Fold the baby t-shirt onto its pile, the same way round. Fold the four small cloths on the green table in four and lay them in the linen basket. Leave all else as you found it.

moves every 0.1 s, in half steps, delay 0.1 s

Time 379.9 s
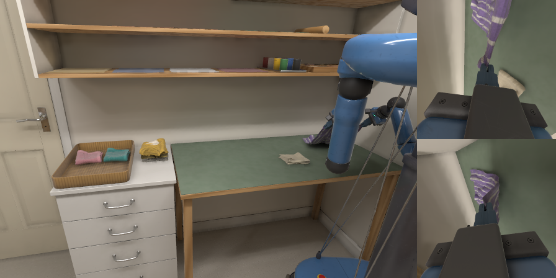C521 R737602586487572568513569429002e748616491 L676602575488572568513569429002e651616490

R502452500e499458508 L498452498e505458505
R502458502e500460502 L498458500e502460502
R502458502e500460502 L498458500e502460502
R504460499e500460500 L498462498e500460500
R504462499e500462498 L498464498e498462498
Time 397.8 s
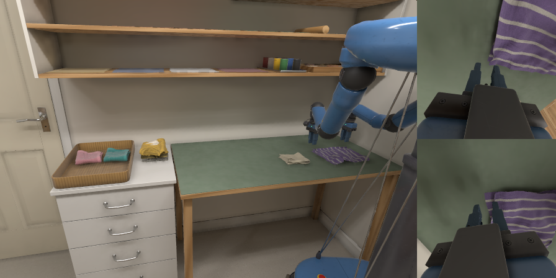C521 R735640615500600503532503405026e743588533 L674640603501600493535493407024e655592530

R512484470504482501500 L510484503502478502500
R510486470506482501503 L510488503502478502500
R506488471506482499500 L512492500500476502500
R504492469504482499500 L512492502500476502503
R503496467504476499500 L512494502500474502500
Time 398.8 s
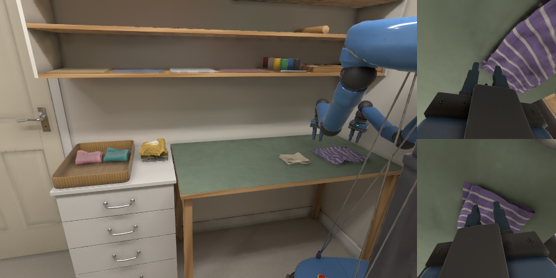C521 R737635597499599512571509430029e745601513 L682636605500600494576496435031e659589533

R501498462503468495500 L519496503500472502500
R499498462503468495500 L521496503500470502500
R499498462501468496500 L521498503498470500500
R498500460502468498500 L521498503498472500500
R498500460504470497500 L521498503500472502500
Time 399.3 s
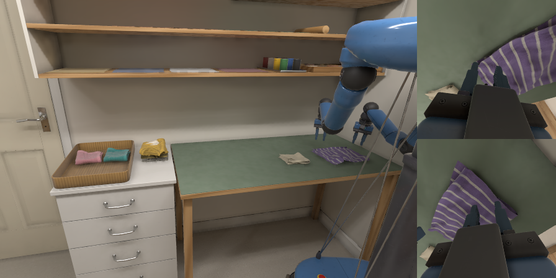C521 R737634586498599514589508456033e746606503 L687635605501600493591496459034e662587535

R498498460503470495503 L521498503500472502500
R497498462503468495500 L521498503500472502500
R495500462504468497500 L521498503498472500503
R490502461502472498500 L521500503498474500500
R483502462501476496500 L521500503498474502504
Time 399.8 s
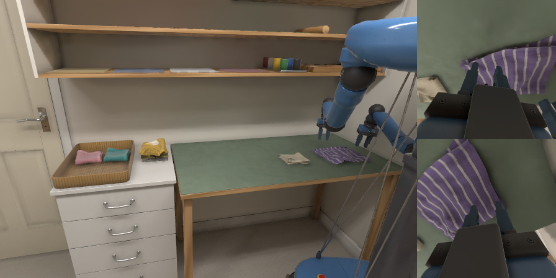C521 R736634575497598517599506485036e747609492 L693635606501600492599498485034e665584537

R472502461501476496500 L521500503498476502500
R462502461499476496500 L523500503498476500504
R454504460499476496503 L523500503498476500500
R448506459499476496500 L521500503498476502500
R444506457501476496500 L523500503498476502500
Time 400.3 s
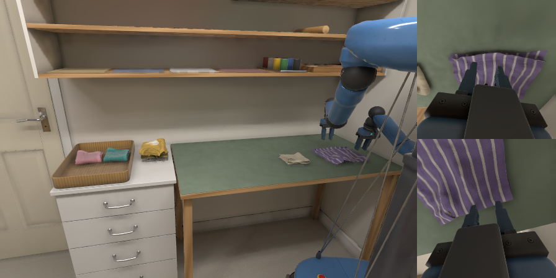C521 R727635566497598517600502506036e746610485 L699635607501600491600499506039e667581539

R446506461501478496500 L523500503498478502500
R466504476500486498500 L512502500498486500500
L504500501
hold
hold
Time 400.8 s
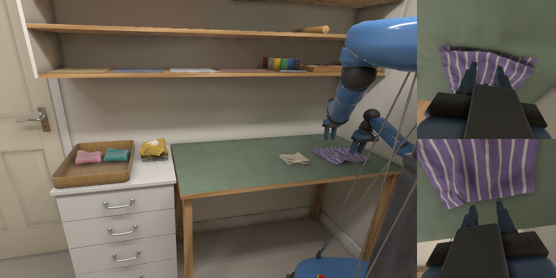C521 R717636558497598517598499522039e746611480 L703636608502599489598501522039e670578541

R494512503496502501500 L501514496504502501500
R491526505492502499500 L503530494506502501500
R489532508490502497500 L505534495506502501500
R489530510490504497500 L506534497508504501500
R489530508490504499500 L505536495508504501500
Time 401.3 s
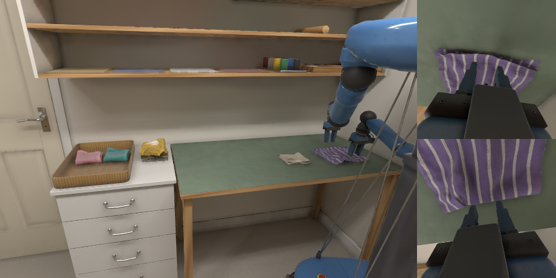C521 R715642560498599511598499520039e744610484 L704642607501600494598501520039e670581538

R491530505490502499500 L505532495506502501500
R495526505 L503528495504502501500
R498524500 L502524498
R500520498 L500520500
R500516500 L500516500
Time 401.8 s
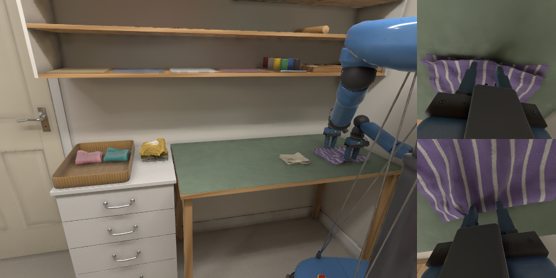C521 R713650561499600505598500518039e743610486 L705650606500600498598501518039e670583536

R500512500 L500512500
R500510500 L500508500
R500506500 L500506500
R500504500
L500502498
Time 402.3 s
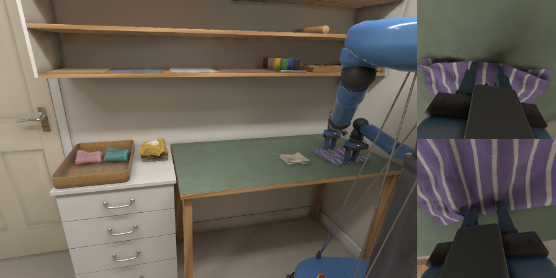C521 R713653561499600505598500518039e744610486 L705653606500600498598500518039e670582536

hold
L500502500
hold
R500500500500500500495 L500502500500500500496
hold
hold
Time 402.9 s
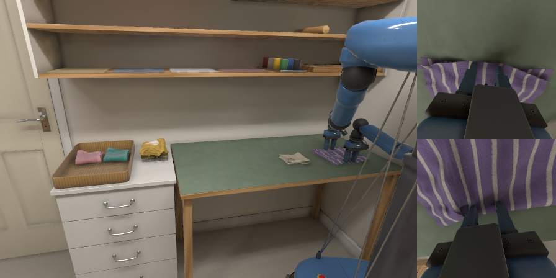C521 R713653561499600505598500518039e744610486 L705653606500600498598500518035e670582536

hold
hold
hold
R500500500500500500497 L500502498500500500496
hold
hold
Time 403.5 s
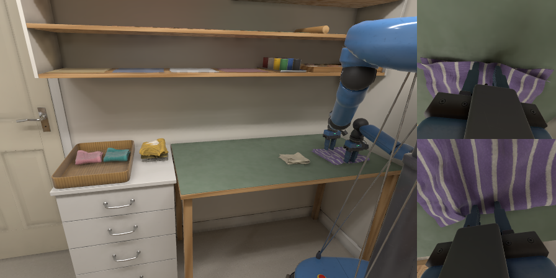C521 R713653561499600505598500518032e744610485 L705653606500600498598500518031e670583536

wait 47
R500498500500500500496 L500502498498500500496
hold
R500500500500500500496
hold
hold
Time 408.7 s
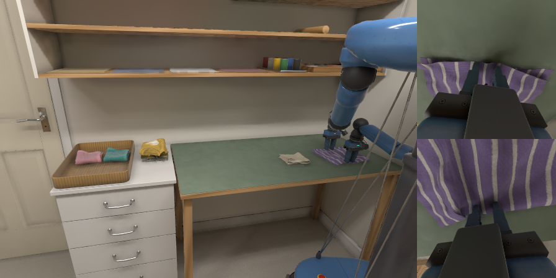C521 R713653561499600505598500518028e744610486 L705653606500600498598500518027e670582536

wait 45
R500500500500500500496 L498502498500500500496
hold
hold
hold
L500502500
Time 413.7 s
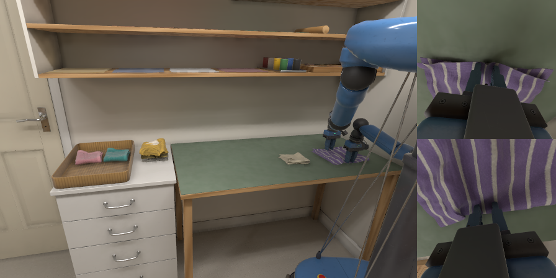C521 R713653561499600505598500518024e744610485 L705653606500600498598500518023e670583536

hold
hold
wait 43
R500500500500500500496 L500502500500500500496
hold
hold
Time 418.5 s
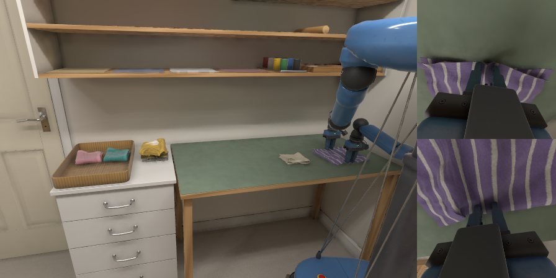C521 R713653561499600505598500518019e744610485 L705653606500600498598500518023e670582536

hold
hold
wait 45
R500500500500500500496 L498502498500500500496
hold
hold
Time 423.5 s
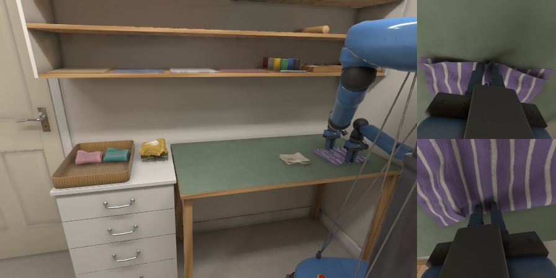C521 R713653561499600505598500518020e744610485 L705653606501600498598500518019e670583536

hold
hold
hold
R500500500500500500496 L500502500498500500496
hold
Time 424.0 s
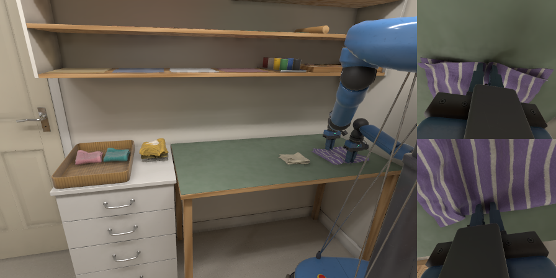C521 R713653561499600505598500518012e744610485 L705653606500600498598500518012e670582536

hold
hold
R500498500500500500497 L500502498500500502497
hold
R500500500 L500502500500500500500
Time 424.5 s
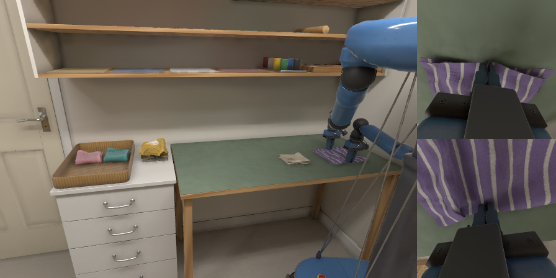C521 R713653561499600505598500518007e744610485 L705653606500600498598500518008e670582536

hold
hold
R500500500500500500497 L500502498500500500497
hold
R500500500500500500507 L500502500500500500504
hold
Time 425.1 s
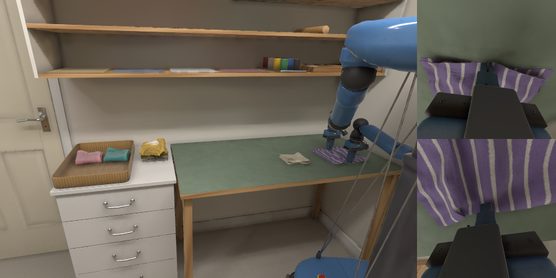C521 R713653561499600505598500518000e744610485 L705653606500600498598500518003e670582536

hold
hold
hold
hold
R500500500500500500495 L500502498500500500495
hold
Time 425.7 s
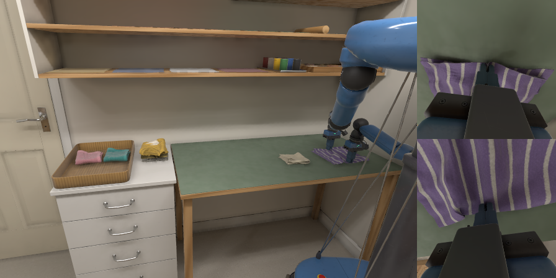C521 R713653561499600505598500518004e744610485 L705653606500600499598500518003e670583536

hold
hold
hold
hold
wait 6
R500492500 L499498496500500500500
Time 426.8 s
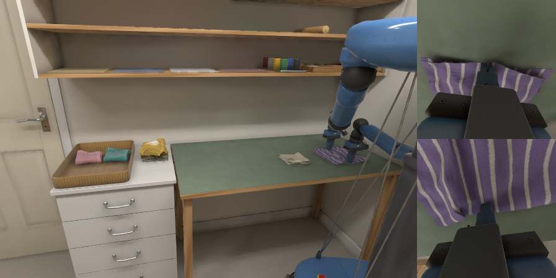C521 R713653561499600505598500518000e744610485 L705653606500600499598500518002e670583536

R500486500500500500510 L499496492502500500500
R500486500500500500508 L502496488
R500488500500500500516 L504496483
R500488500 L504498483
R500490500500500500518 L504500485500500500512
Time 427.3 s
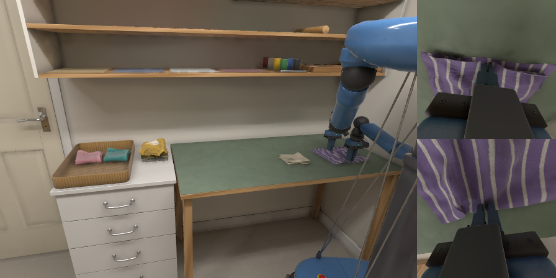C521 R713650561499600506598500518010e743610486 L705652603500600500598500518002e670586533

R500492500
R500494500498500500532 L500496498500500500528
L500492500
R500498500500500500531 L500490502500500500535
L499486506496500501500
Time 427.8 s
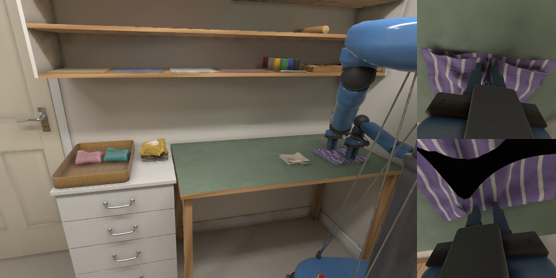C521 R713648561499600505598500518041e743610487 L706651602500600500598500518036e669587531

L497484510492500499500
L496488517492500497500
R500502500 L495494521492500499500
L495498521494500499500
R500502500 L496502517496500499500
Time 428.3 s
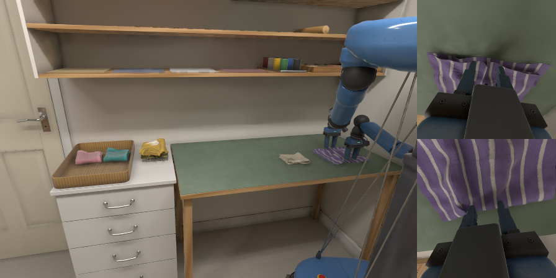C521 R713648561499600505598500518043e743610487 L705649607501600492598500518042e671579539

L497502508
R500500498
L500500500500500500500
hold
hold
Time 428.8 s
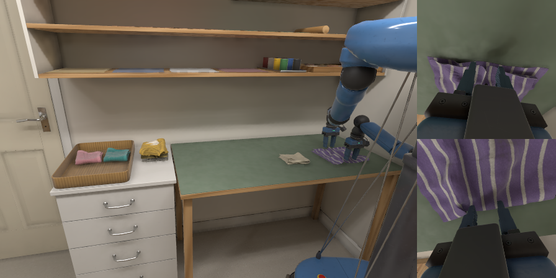C521 R713649561499600505598500518043e743610486 L704649608501600491598500518042e671577541

R500504498502500500500 L503502495496500499500
R501508496504500499500 L505502491492500499500
R501508496504500501500 L503502494
R500506498504500501500 L503504495
R500502498
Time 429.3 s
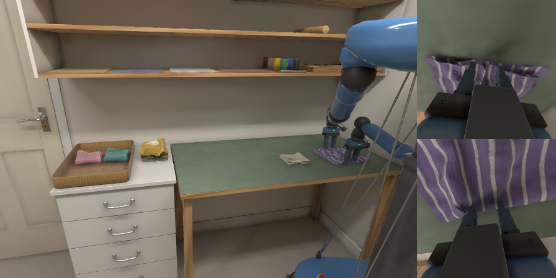C521 R713650560498600508598500518043e744610484 L705650606502599488598501518042e672575543

hold
hold
hold
R500498500 L500498500
Re498510502 Le497514496
R500498500e499520504 Le497530494
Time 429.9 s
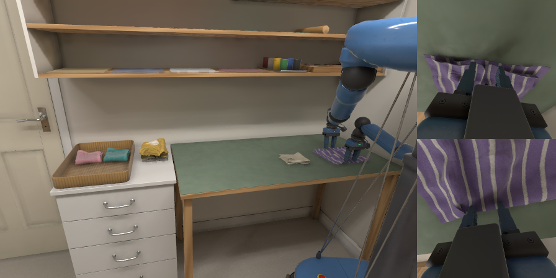C521 R713650560498600508598500518043e744610484 L705650607502599488598501518042e672575543

Re497528506 Le497538494
Re495530509 Le497538494
Re495530509 Le497538496
R500500500e495528509 Le500532498
Re497522506 Le500524498
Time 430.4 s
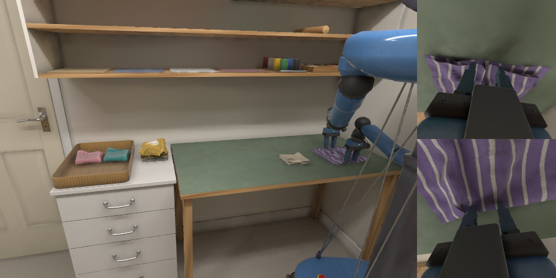C521 R713650560498600508598500518043e743619486 L705650606502599488598500518042e671586541

L500500498
hold
hold
hold
R500504500 L502504500492500497500
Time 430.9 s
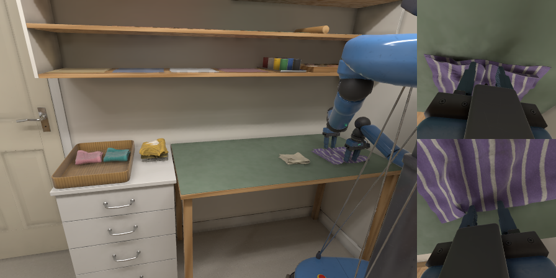C521 R713650560498600508598500518043e743620487 L705650606502599488598501518042e671587541

R500506500498500500500 L504506497485500496500
R500508500496500499500 L502506498488500498500
R500508500 L502510498490500499500
R500508498 L500508498
R500508498 L500506498
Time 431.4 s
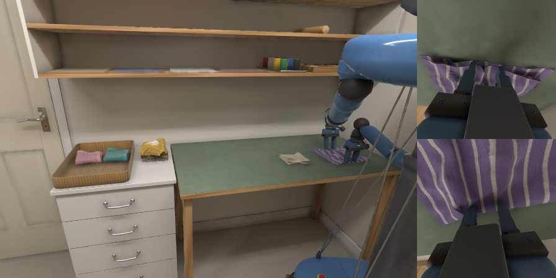C521 R713652560499600506598500518043e743620487 L706652606503597478598501518042e672579547

R500506500 L500508498
R500504500
L500506498
R500502500498500500500
hold
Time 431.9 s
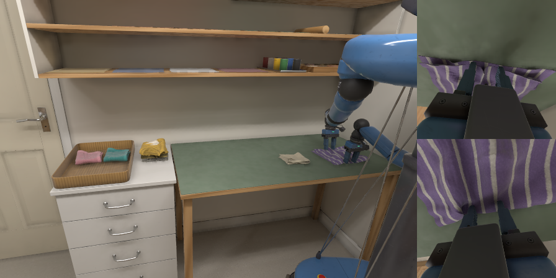C521 R713653560499600506598500518044e743620487 L706653606504597478598500518042e673578547

hold
R500502500500500500495 L500506498500500500495
hold
R500504500
hold
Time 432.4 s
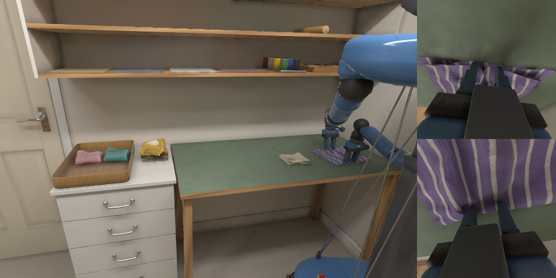C521 R713653560499600506598500518043e743620487 L706653606504598478598500518038e672579547

L498506498
hold
R498504500500500500495 L498506498498500500495
hold
hold
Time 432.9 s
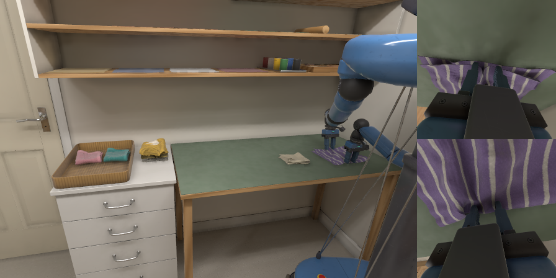C521 R713653560499600507598499518034e743620487 L706653606504597478598500518034e672578547

hold
R498504500498500502495 L498506498500500500494
hold
hold
R498504500500500500500
R498504500500500500494 L498506498498500500495
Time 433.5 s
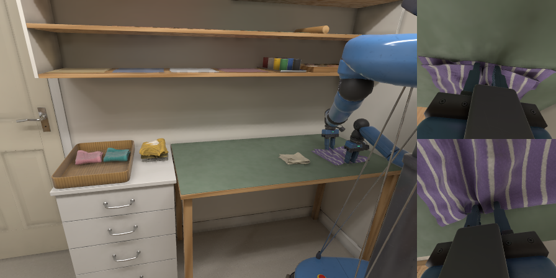C521 R713653560499600506598500518030e743620487 L706653606504597478598500518028e672579547

hold
hold
hold
R498506500500500500495 L498506498500500502495
hold
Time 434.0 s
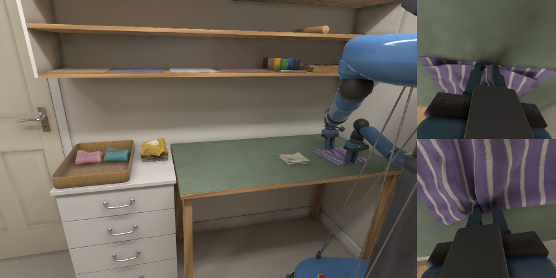C521 R713653560499600506598500518020e743620487 L706653606504597478598500518019e672578547

hold
R498506500498500502500
R498506500498500502494 L498506498500500500495
hold
hold
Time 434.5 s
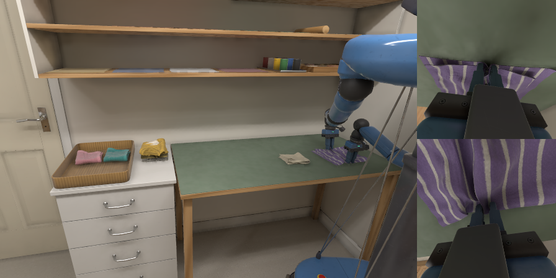C521 R713653560499600506598500518015e743620487 L706653606504598478598500518015e672579547

hold
R496506501500500500495 L498506498498498500495
hold
hold
hold
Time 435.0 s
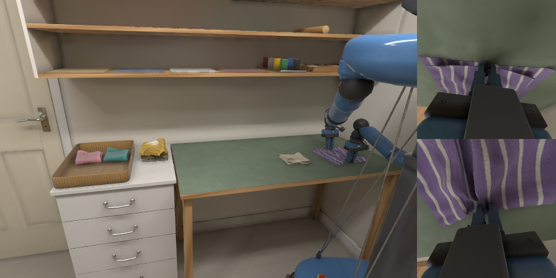C521 R713653560500600506598499518012e743620487 L706653606504597478598500519011e672579547

R496506499498500502496 L498508498500500500496
hold
hold
hold
R496506501500500502495
hold
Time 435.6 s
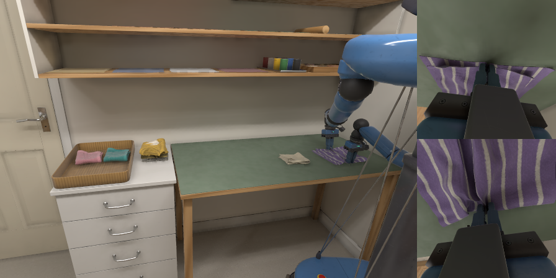C521 R713653560499600506598499518010e743620487 L706653606504597478598500519007e672579547

hold
R498506500498500500500
hold
hold
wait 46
R496506499 L496506499
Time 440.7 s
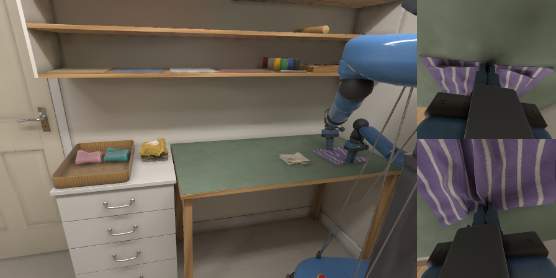C521 R713653560500600506598499518008e743620487 L706653606504597478598500519007e672579547

hold
hold
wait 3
R496502499 L496504499
R496492499e500492500 L496494499e500494498
R498478500e500476500 L498480498498500502495e500476500
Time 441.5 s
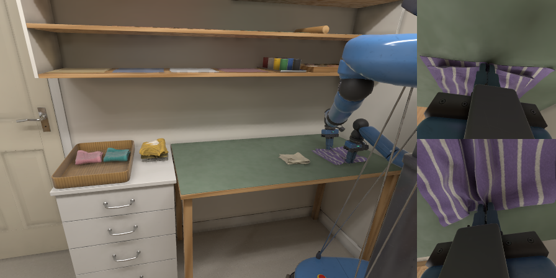C521 R712652560499600506598499518007e743620487 L705652606504597478598500519005e672579547

R500464500e500464500 L500462498e502464500
R500452500e500460502 L502450498500500500500e499464496
R500452498e500458502 L500452498e497464496
R500456498e500460500 L500456500e500462498
R500462500e500462500 L500462500e500460500
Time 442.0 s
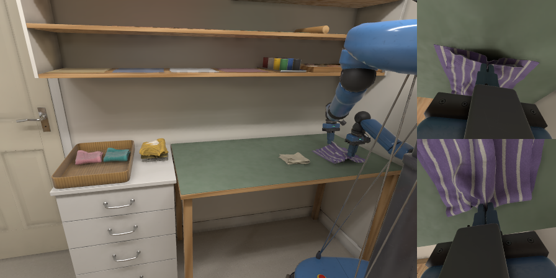C521 R712642560499600506598500518006e742611488 L705641605504597478598500519003e672571546

R500464502e500462500 L500464500e500462500
R500462500e500462500 L500462500e500462498
R500460500e500462500 L500460498e500462498
R500462498e500460498 L500462498e500462500
R500462498e500460498 L500462498e500460500
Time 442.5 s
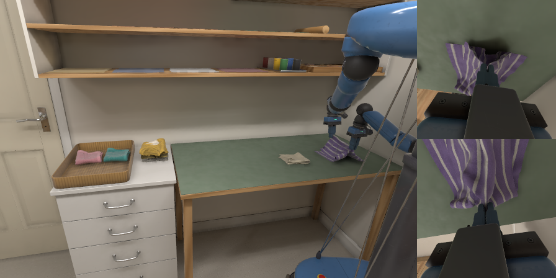C521 R712630560499600506598500518006e743598488 L705629605504597477598500519003e672559546

R500462500e500460498 L500462500e500458500
R500460500e500460500 L500460500e500460500
R500462500e500460500 L500462500e500460500
R500470500e501460496 L500470500e500456502
R500482500e501472496 L500482500e500466502
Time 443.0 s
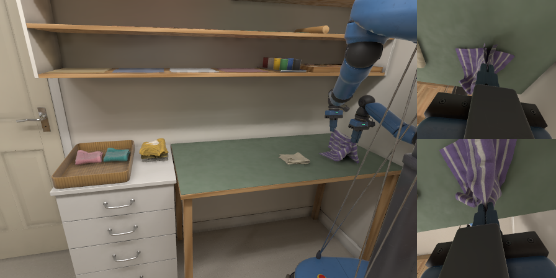C521 R712619560499600506598500518006e743587487 L705619605504597477598500519003e672547547

hold
hold
hold
R500498500
hold
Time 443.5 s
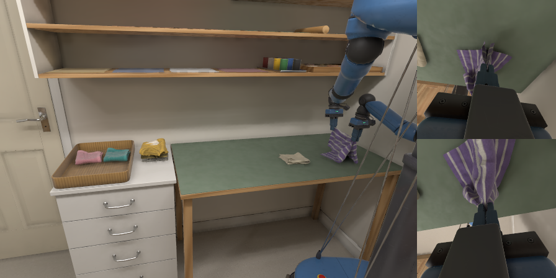C521 R712619560499600506598500518006e743586487 L705619606504597477598500519003e672545547

hold
hold
hold
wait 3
L500504498504500499500
L500512498506500501500
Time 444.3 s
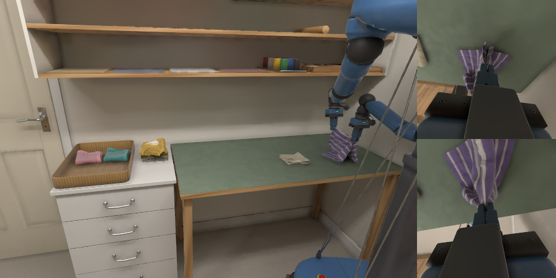C521 R712619560499600506598500518006e743586487 L705619606504597478598500519003e672545547

L498520498508500503500
L498522500510502503500
L500526498512502502500
L500526498512500502500
L497526496512500502500
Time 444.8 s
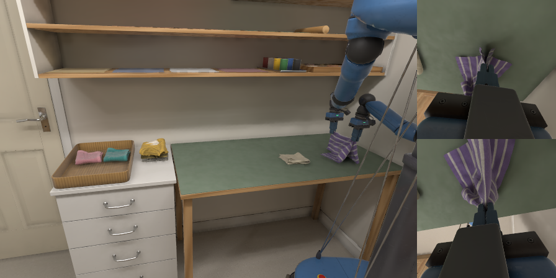C521 R713619560499600506598500518006e743586487 L705626605502599488598501518003e671554540

L497524496512500500500
L499524496512500500500
L501524494510500503500
L499526492508500503500
L499524492510500503500
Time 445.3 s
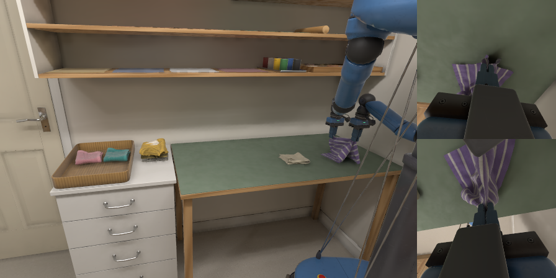C521 R712619560499600506598500518006e743586487 L704632604500600498598500518003e670560535

L501522492510500501500
L499518492508500501500
L499512494
L501510496502500502500
L502506498
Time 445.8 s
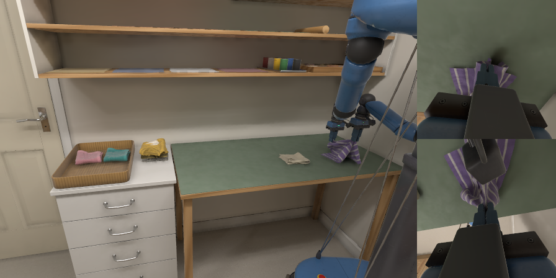C521 R712619560499600506598500518006e743586487 L704637602499600505598500518003e669565529

hold
hold
hold
L498502500500500500510
L500504498500500500527
L501504496
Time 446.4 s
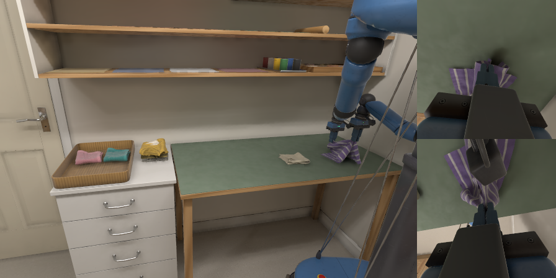C521 R712619560499600506598500518006e743586487 L704638602499600505598500518003e669565529

L501504496498500498540
L501504494498500498529
L501502494498500500526
L501500492498500500500
L503498490496500499500
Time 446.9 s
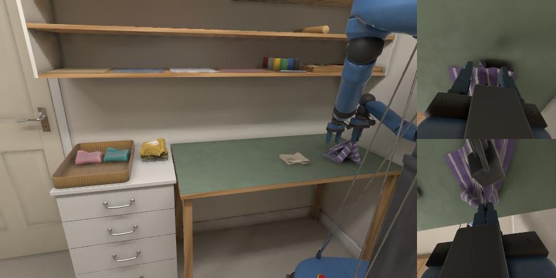C521 R712619560499600506598500518006e743586487 L705639600499600503598500518060e669565529

L504500483496500499500
L503500481496500499500
L501502482496500499500
L502502486496500501500
L503502490
